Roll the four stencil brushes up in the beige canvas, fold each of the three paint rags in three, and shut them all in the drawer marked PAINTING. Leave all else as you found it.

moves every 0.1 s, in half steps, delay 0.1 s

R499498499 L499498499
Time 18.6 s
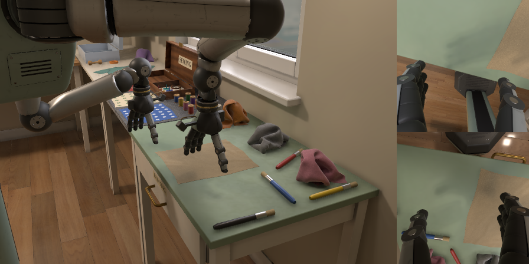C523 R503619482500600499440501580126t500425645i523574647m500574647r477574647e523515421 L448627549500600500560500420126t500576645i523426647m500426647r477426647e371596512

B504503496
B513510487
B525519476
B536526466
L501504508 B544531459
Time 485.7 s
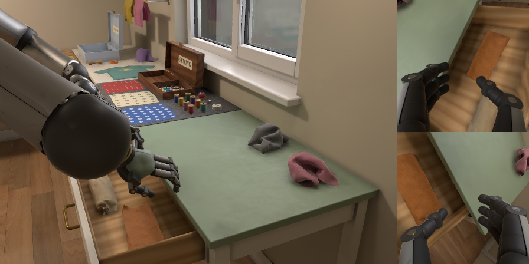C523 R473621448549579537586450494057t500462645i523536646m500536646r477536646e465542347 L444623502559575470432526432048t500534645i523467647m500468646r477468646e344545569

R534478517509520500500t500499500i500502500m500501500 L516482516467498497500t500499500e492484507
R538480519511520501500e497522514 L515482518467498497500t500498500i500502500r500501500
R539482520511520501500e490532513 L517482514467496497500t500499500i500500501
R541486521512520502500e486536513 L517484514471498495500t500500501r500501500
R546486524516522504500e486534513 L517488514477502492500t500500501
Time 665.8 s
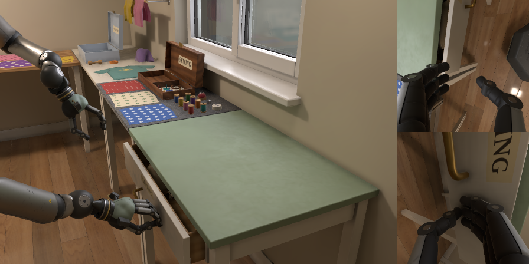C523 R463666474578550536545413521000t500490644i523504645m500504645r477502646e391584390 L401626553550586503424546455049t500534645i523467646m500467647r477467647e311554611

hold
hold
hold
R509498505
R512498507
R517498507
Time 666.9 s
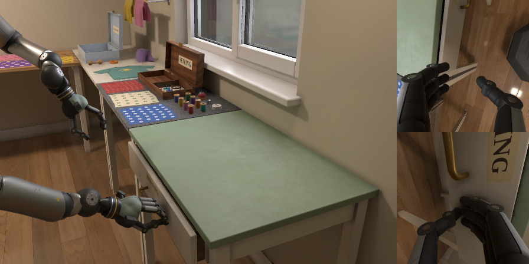C523 R467666476579550536545413521000t500489644i523504645m500504645r477502646e393584392 L401626553550586503424546455049t500534645i523467646m500467647r477467647e311554611

R520498509
R520496509
R518496508
R518496508
R517498507
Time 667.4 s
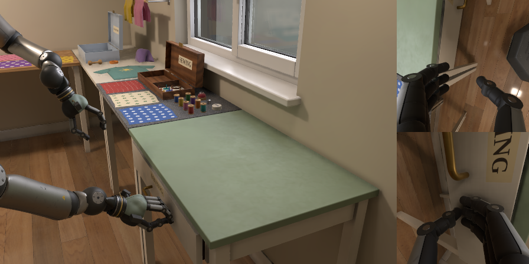C523 R471666477579550536545413521000t500489643i523504645m500504645r477502646e394585394 L401626553550586503424546455049t500534645i523467646m500467647r477467647e311554611

R515498506
hold
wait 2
R509498505
R510498506
R510496506
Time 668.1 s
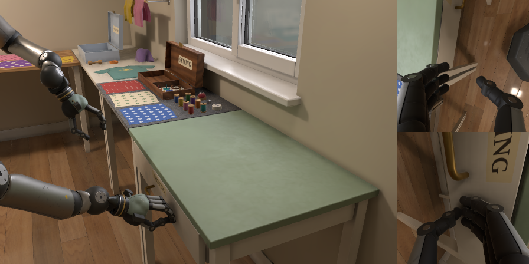C523 R472666478579550536545413521000t500489643i523504645m500504645r477502646e395585395 L401626553550586503424546455049t500534645i523467646m500467647r477467647e311554611

R510496506
hold
Rm500504502
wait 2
R500498500 Lt500503500i500497500m500497500r500497500
R491496495e503498495 Lt500502500i500498500m500499500r500498500
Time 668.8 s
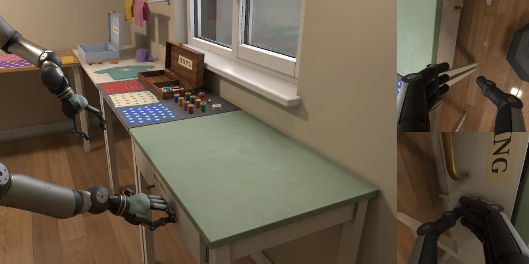C523 R473666478579550536545413521000t500489643i523503645m500504645r477502645e395585395 L401626553550586503424546455049t500534645i523467646m500467647r477467647e311554611

R476496489 Lt500505500i500495500m500495500r500495500
R464496482t500503500m500501501 Lt500502500i500498500m500499500r500499500
R458494481t500501500i500501500m500501500r500502500 Lt500505500i500496500m500496500r500496500
R462492481501500503500t500497501i500503501m500504500r500506501 Lt500502500i500499500m500499500r500499500
R470490483t500491501i500508501m500509500r500512501 L495500497t500505500i500495500m500495500r500496500
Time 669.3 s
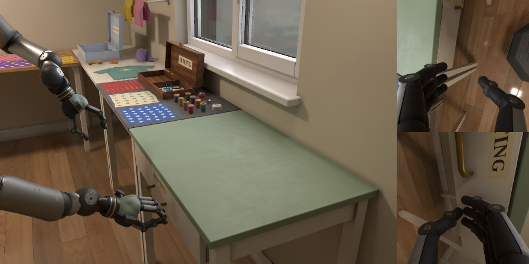C523 R465665475579550536545413521000t500491643i523507646m500508647r477503646e393584391 L401626553550586503424546455057t500538645i523463646m500463647r477463647e311554611

R474488485501500503500t500495502i500504501m500504501r500507501 Lt500501500i500499500m500498500r500499500
R474486485500500504500t500494501i500505500m500505500r500507500 L495500497t500504500i500495500m500496500r500495500
R478484483500500504500i500503500m500502500 L495498497t500502500i500499500m500499500r500498500
R477482484500500504500t500495500i500506500m500505500r500506500 L495498497t500505500i500495500m500496500r500495500
R475484483500500504500t500498500i500502500m500502500r500503500 L495498497t500502500i500499500m500499500r500499500
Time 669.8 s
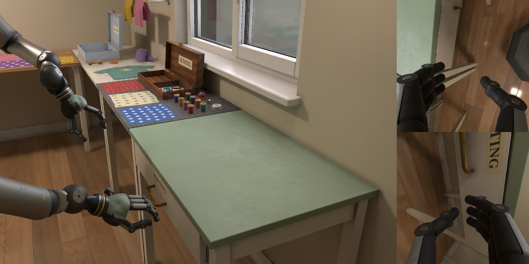C523 R458662470576553536549415521014t500483645i523513647m500515647r477513646e390581385 L400626553550586503424546455064t500542645i523459646m500460647r477459647e311554611

R477484484502500505500t500496500i500505500m500504500r500505500 L494498499t500504500i500496500m500496500r500496500
R478484483t500499500i500502500m500501500r500502500 L494498499t500501500i500499500m500498500r500499500
R477484484500500504500t500496500i500505500m500504500r500505500e503484479 L495500497t500505500i500496500m500495500r500496500
R477486484500500504500t500499500i500502500m500501500r500502500e505482480 L495500497t500502500i500499500m500499500r500499500
R477486484500500504500t500495500i500505500m500504500r500505500 L495498497t500505500i500496500m500496500r500496500
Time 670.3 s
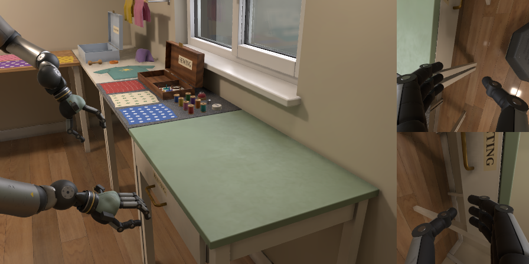C523 R452658466574557536553418521022t500480645i523519647m500519647r477519646e390576378 L399626552550586503424546455073t500546645i523456647m500455647r477456647e310553611

R475484483500500504500t500498500i500501500m500501500r500501500 L495498497t500501500i500498500m500499500r500499500
R474484485500500504500t500495500i500504500m500505500r500504500 L495498497t500504500i500495500m500495500r500495500
R477484484502500504500t500499500i500501500m500502500r500501500 L495498497t500501500i500499500m500499500r500498500
R477484484502500504500t500496500i500505500m500505500r500504500 L495500497t500505500i500496500m500496500r500495500
R477484484500500504500t500499500i500502500m500501500r500501500 L495500497t500502500i500499500m500499500r500499500
